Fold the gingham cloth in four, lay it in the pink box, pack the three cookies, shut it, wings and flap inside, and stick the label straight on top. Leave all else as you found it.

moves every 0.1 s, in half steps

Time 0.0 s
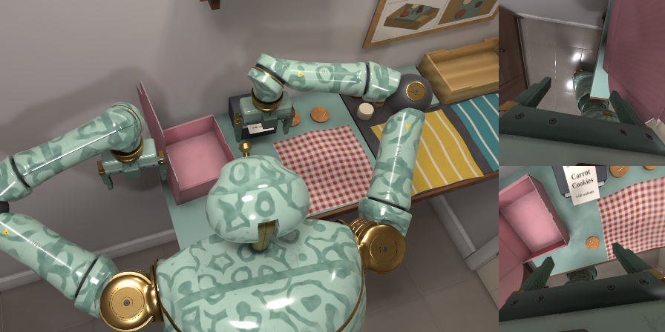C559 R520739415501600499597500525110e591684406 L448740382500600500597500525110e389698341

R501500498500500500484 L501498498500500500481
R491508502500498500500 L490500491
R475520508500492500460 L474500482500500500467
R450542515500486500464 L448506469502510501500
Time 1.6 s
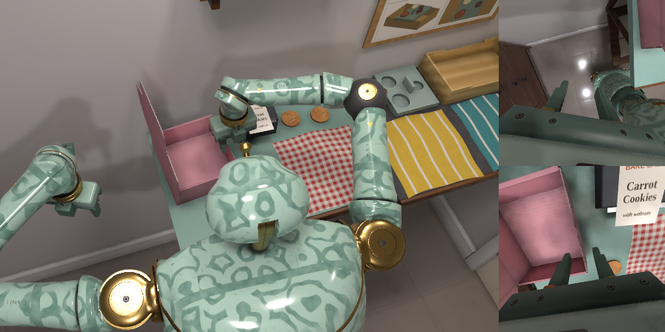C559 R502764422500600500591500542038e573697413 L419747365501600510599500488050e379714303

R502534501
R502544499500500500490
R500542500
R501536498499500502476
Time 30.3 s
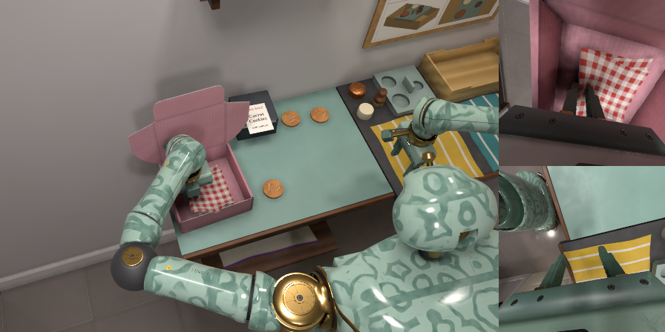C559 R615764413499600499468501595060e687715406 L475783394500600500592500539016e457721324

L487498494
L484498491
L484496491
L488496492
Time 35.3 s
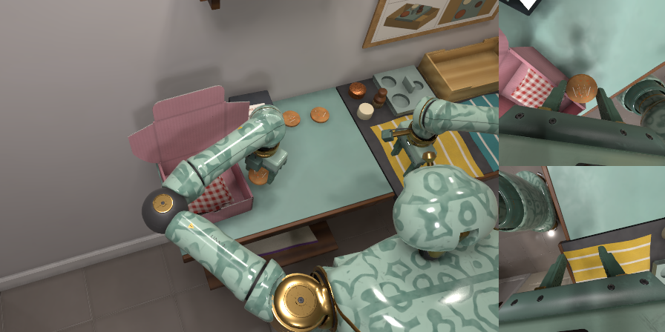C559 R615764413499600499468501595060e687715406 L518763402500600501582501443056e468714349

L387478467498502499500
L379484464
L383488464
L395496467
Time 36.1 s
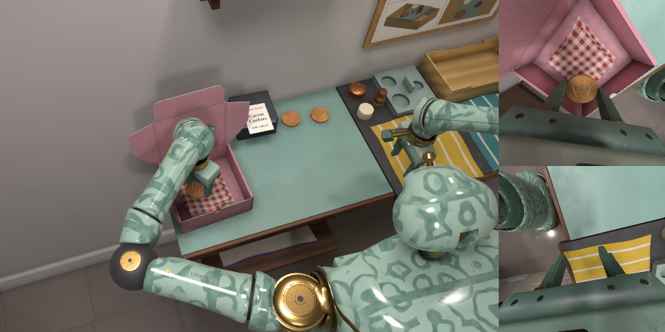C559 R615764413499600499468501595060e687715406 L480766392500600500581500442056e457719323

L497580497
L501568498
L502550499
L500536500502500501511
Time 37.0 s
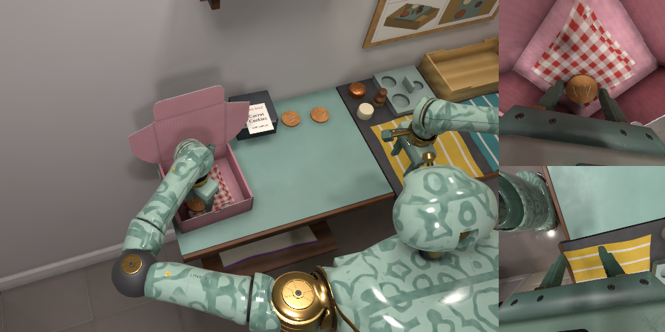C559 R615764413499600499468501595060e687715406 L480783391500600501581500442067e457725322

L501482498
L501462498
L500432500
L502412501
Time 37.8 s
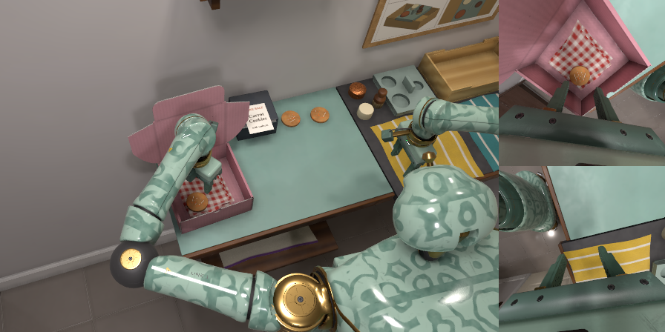C559 R615764413500600499468501595060e687715407 L483759393500600500581500442043e458717325

L544470522
L537480516
L523490508
hold
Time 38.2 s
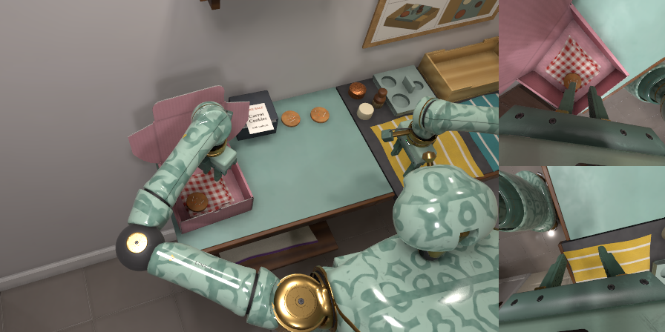C559 R615764413500600499468501595060e687715407 L490755397500600500581500442024e460714332

hold
hold
B500503502
B499512508
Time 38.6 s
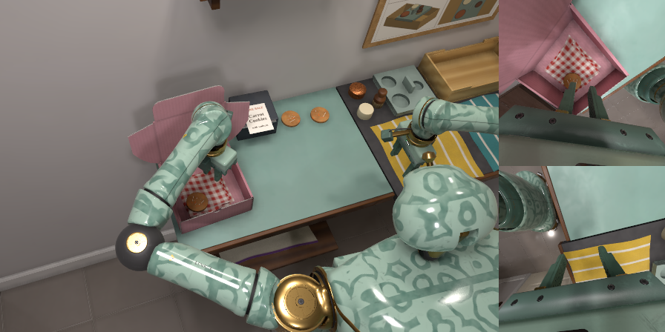C559 R614764413499600499467501595060e686715407 L490755396500600500582500442024e459714331

B498524516
B497536523
B496545529
B496551533
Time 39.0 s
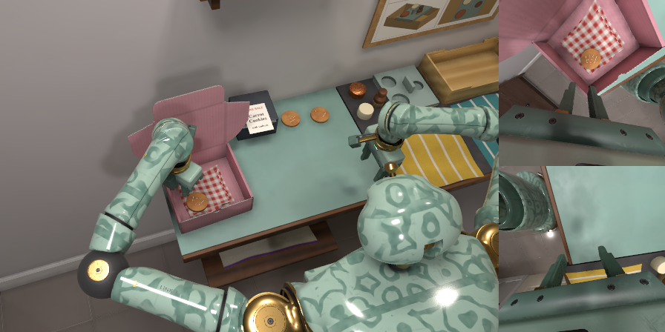C559 R590764408499600499460501592060e667715407 L467755382500600500586500448024e444714318

B495554536
B495553535
B495549532
B497542527
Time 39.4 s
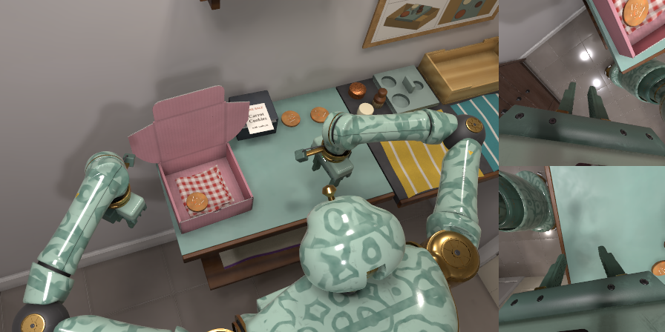C559 R558764398500600499452501587060e634715405 L439755361500600501590500457024e422714294

B498532521
B499520513
hold
hold
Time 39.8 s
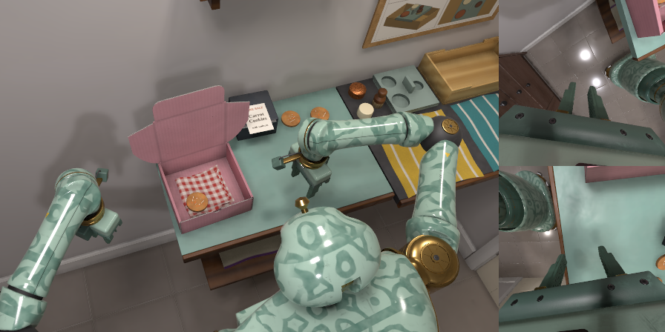C559 R548764395500600499449501586060e620715404 L430755354500600501592500460024e414714284

hold
hold
L496500498
hold
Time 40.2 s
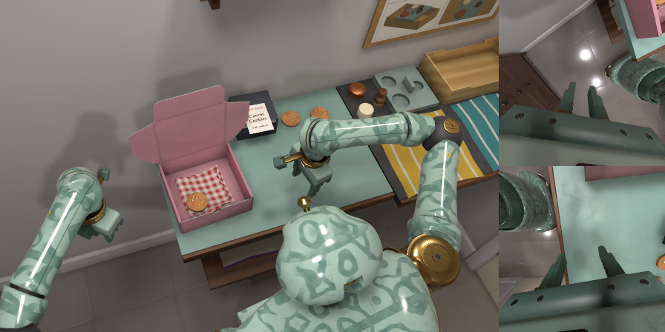C559 R549764395500600499449501586060e621715404 L430755354500600501592500460024e414714284

hold
hold
hold
R500500518500506500500
R501500541499514502504
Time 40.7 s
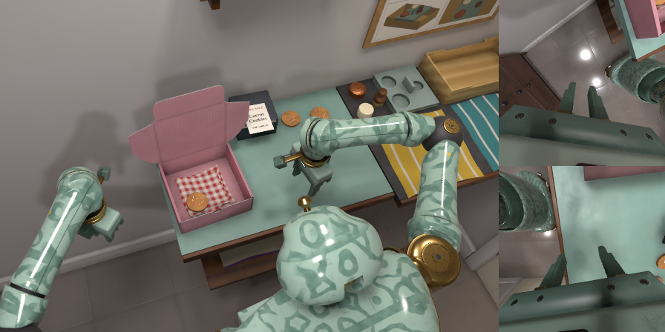C559 R549764396500600499450501587060e621715404 L430755354500600501592500460024e414714284

R503502573500524504500
R502502600501534507507
R502504618501540507500
R501504624499542506503
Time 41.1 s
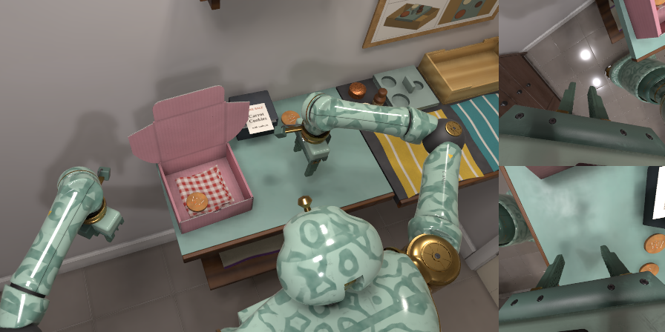C559 R549765412496600499467500594068e622717403 L430755354500600501592500460024e414714284

R502504627499542506500
R502502627501542507504
R502502627503542506500
R502504623503542506500
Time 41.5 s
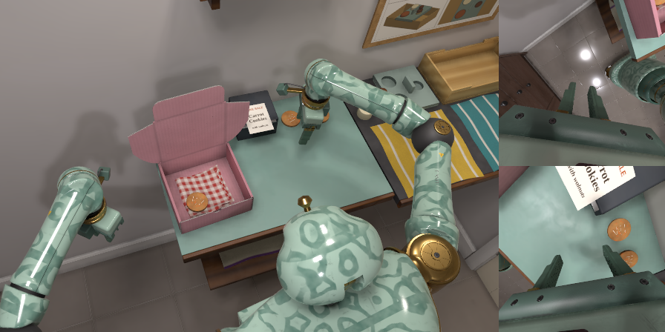C559 R549766442491600500501500600075e616719405 L430755354500600501592500460024e414714284

R499510603502534505500
R496516581502526505500
R490534558503516504500
R483550541504510502503
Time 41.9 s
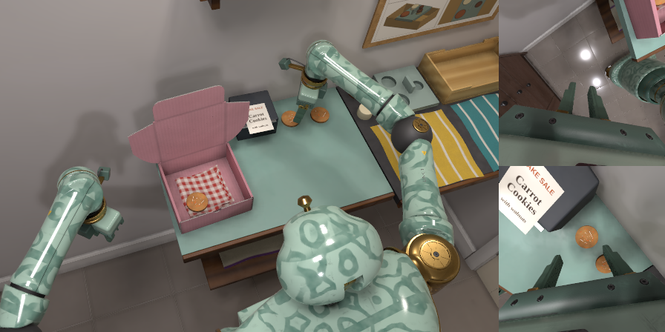C559 R549770460488599501521501598075e605721407 L430755354500600501592500460024e414714284

R482552527
R485542517
R489524508
hold
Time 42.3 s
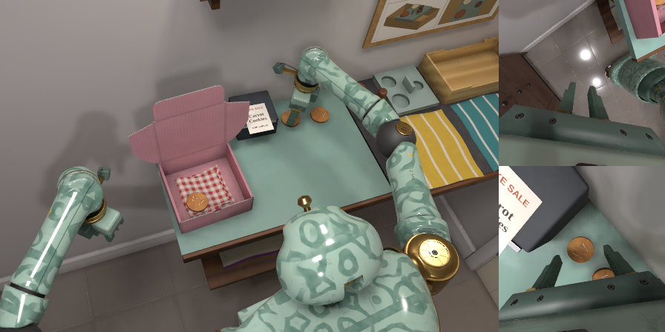C559 R546779464488599502522500597078e598725407 L430755354500600501592500460024e414714284

hold
R501498498
hold
hold
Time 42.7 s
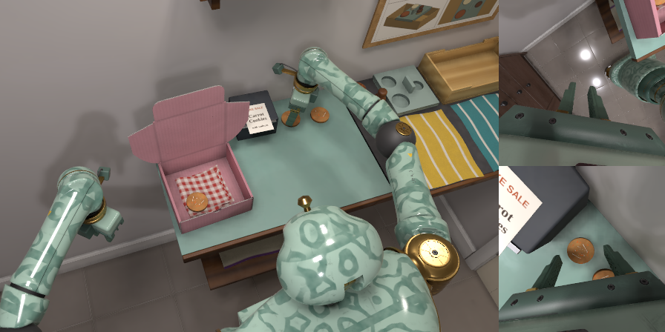C559 R546780464488599503522500597078e598725407 L430755354500600501592500460024e414714284

R499510497
R499524497
R499530497498500499500
R499528497498500499476
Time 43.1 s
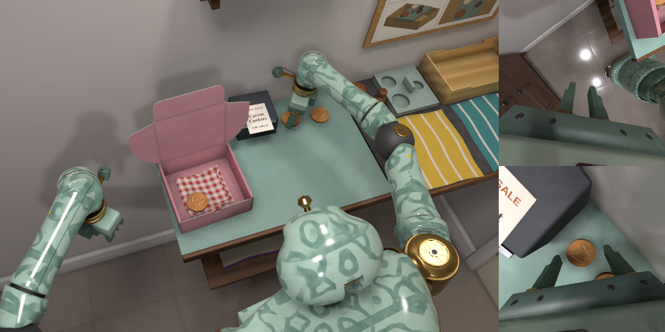C559 R545784464488599502522500597078e597727407 L430755354500600501592500460024e414714284

R499516497
hold
hold
R501498498
R505486496
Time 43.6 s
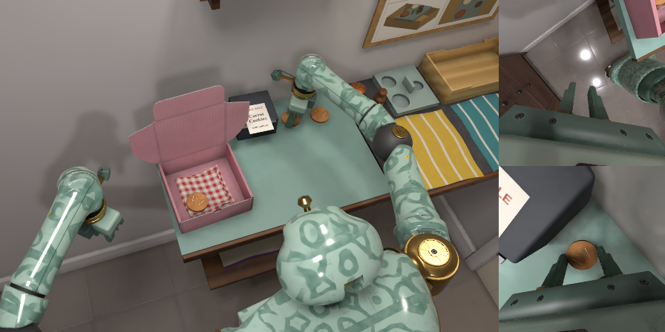C559 R545786464489599502522500598055e597728406 L430755354500600501592500460024e414714284

R506466492
R511440488
R513424480
R508426466
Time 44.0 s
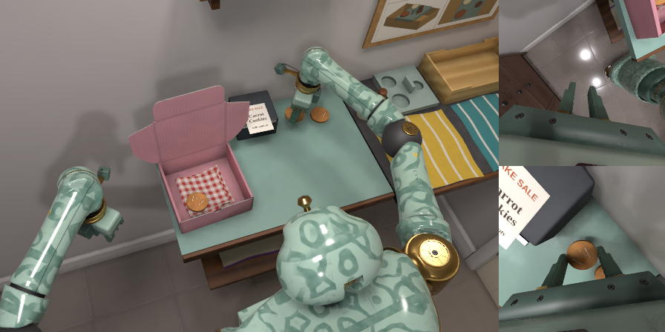C559 R547775462489599503522500598056e602724407 L430755354500600501592500460024e414714284

R497440453500502500500
R478460434e530472498
R463474415498502499500
R451484398498504499500
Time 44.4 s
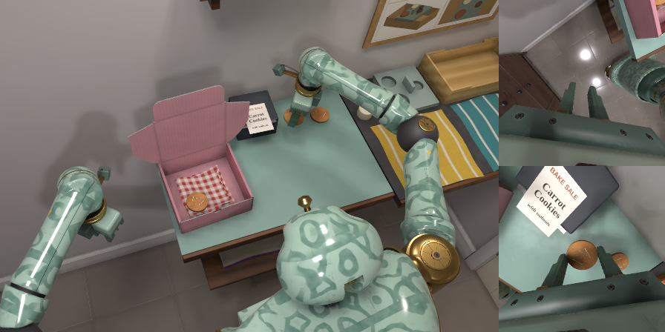C559 R543766449489599503524499597056e609718406 L430755354500600501592500460024e414714284

R442488389
R433488389497504501500
R424488391497504501500
R415486400
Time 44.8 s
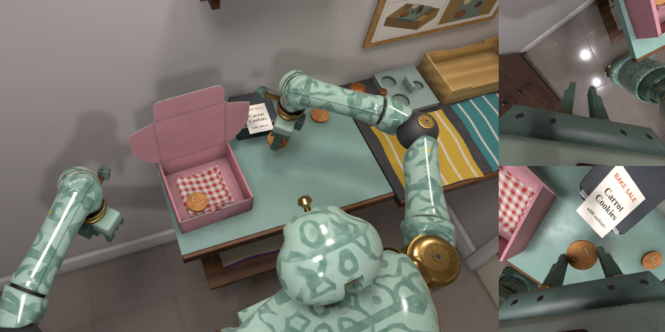C559 R530763427489599503527500596056e606715407 L430755354500600501592500460024e414714284

R406486407498502499500
R400484415500504500500
R398486423499504502500
R406490434499502502500
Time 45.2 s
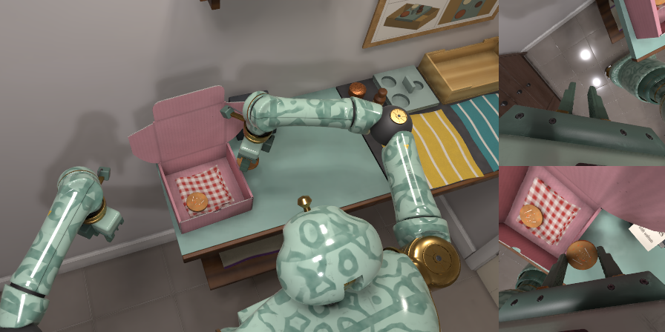C559 R509761409489599504529500596056e588710405 L430755354500600501592500460024e414714284

R419498443499502502500
R439514457
R459534470500502500500
R479562485
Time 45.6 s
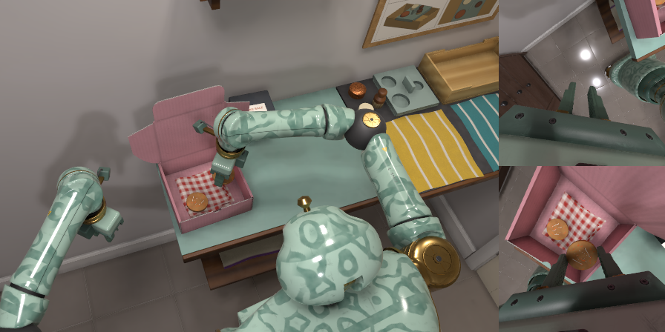C559 R496764399490599504530500595056e574710402 L430755354500600501592500460024e414714284

R490580493
R498578499
R500564500
R502546501
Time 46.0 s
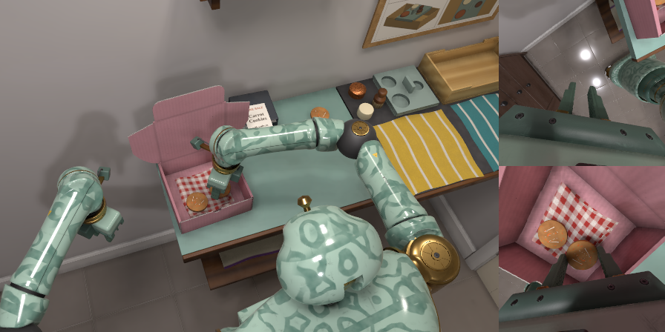C559 R494779399490599504531500595056e572720402 L430755354500600501592500460024e414714284

R501532498499500502511
R503518499
hold
R500498500
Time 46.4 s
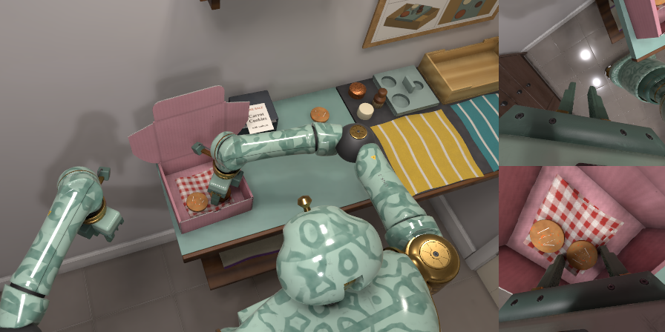C559 R495784398489599503531500595067e573723402 L430755354500600501592500460024e414714284

hold
hold
hold
R501480498
R501456498
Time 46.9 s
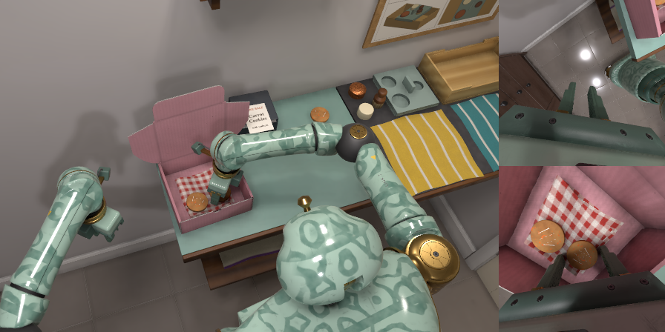C559 R494783398489599503531501595067e573722402 L430755354500600501592500460024e414714284

R501426498
R503408499
R509418505500502500500
R518440514500506500500
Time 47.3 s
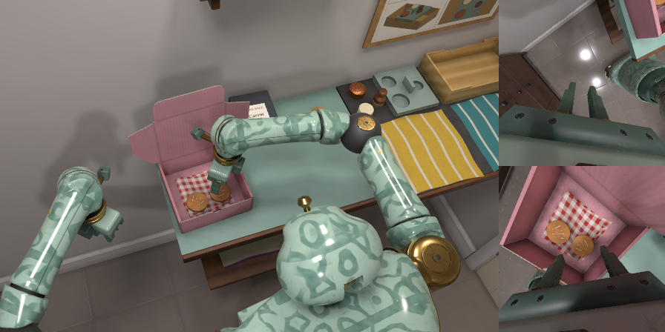C559 R495766399489599503531500595067e574712402 L430755354500600501592500460024e414714284

R532468530500510500500
R549490545502516501500
R571506564502522501500
R587514576502528501500
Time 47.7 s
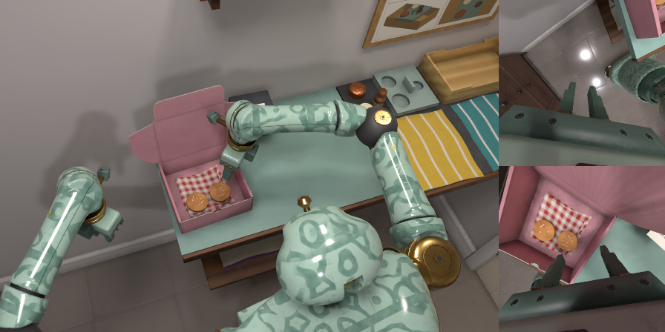C559 R503763406489599505539500592067e584710405 L430755354500600501592500460024e414714284

R594518584500530500500
R596520585500532500503
R597520586502532501500
R598518584502532501500
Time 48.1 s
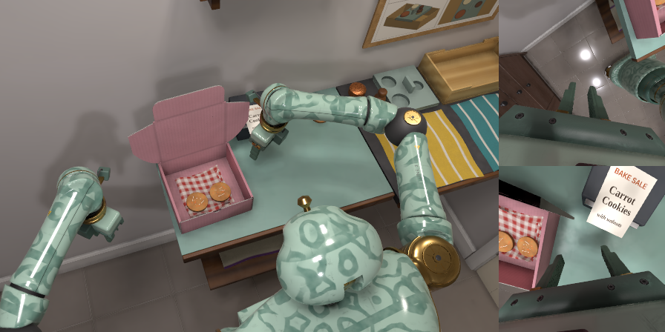C559 R522767424489599508559500581069e602713407 L430755354500600501592500460024e414714284

R596518584502530501500
R596518584502530501505
R596518584502530501500
R596518584502532501500
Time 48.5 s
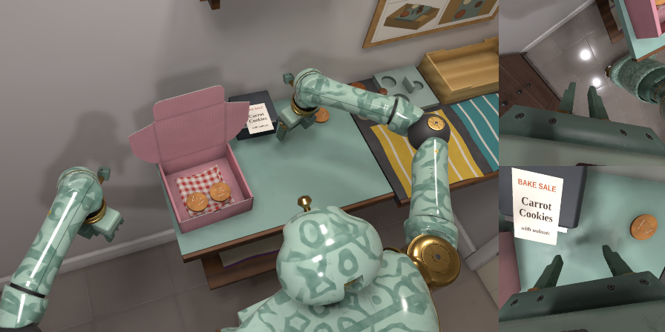C559 R545771444491599511577500564075e615716405 L430755354500600501592500460024e414714284

R595520583503532499500
R591518581503530499503
R576518571502524501500
R556518561502516501500
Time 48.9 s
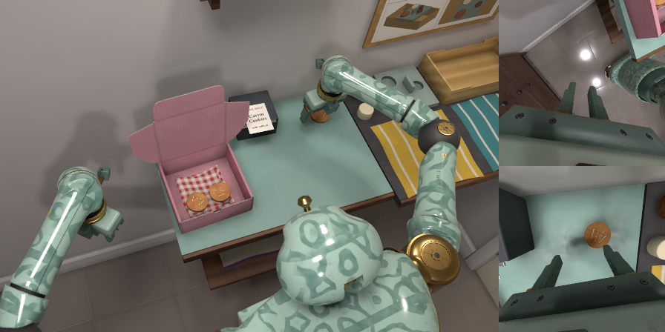C559 R564776461493599514589500546078e621719404 L430755354500600501592500460024e414714284

R532518551503508499500
R514520539
R501512521
hold
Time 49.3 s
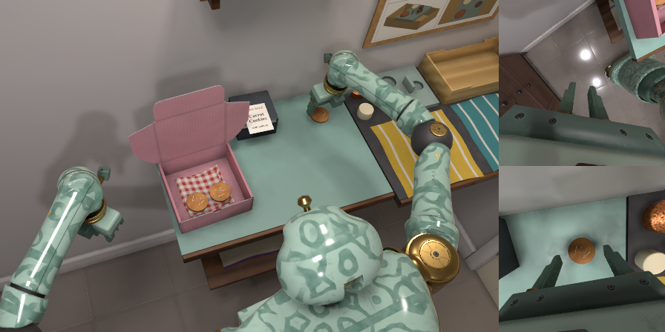C559 R568780469494599514590499543078e618721405 L430755354500600501592500460024e414714284

hold
hold
R500512500
R500524500499500502500
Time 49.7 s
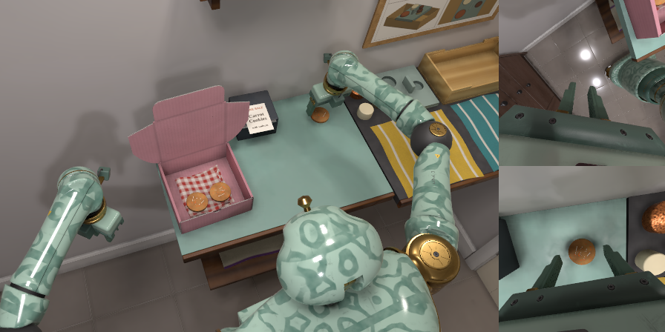C559 R568780469494599515590499543078e617722405 L430755354500600501592500460024e414714284

R498530499
R498526499501500503477
R499516497
hold
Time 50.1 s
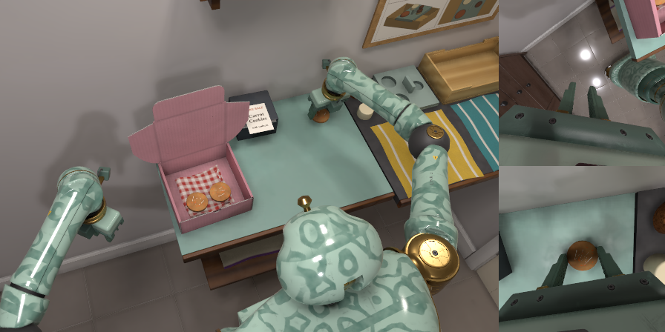C559 R568786469492599515590500543055e618725405 L430755354500600501592500460024e414714284

R501502498
R501500498
R499488493
R498474483
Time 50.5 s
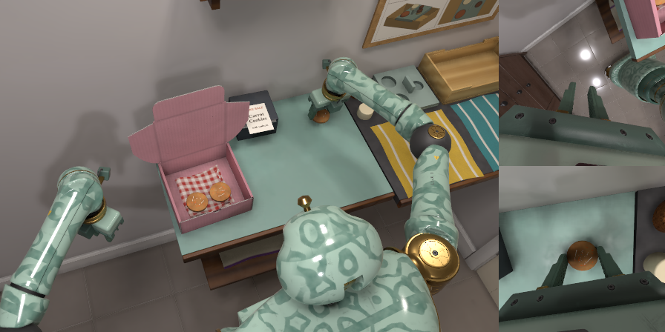C559 R568784468492599515590500543055e618724405 L430755354500600500592500460024e414714284

R492456471
R483448460
R465456450
R448470444498502499500
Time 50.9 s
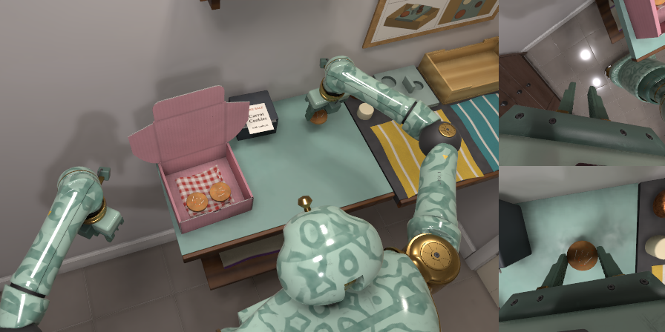C559 R562775459493599515591500543055e622720404 L430755354500600501592500460024e414714284

R427478433e479476505
R414478422
R406478416500502500500
R406480416
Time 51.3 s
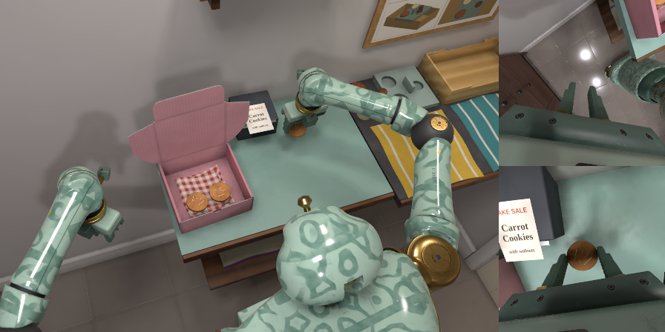C559 R544771443493599516591500541055e616715405 L430755354500600501592500460024e414714284

R405480417
R404478416497502501500
R401478422
R398478427
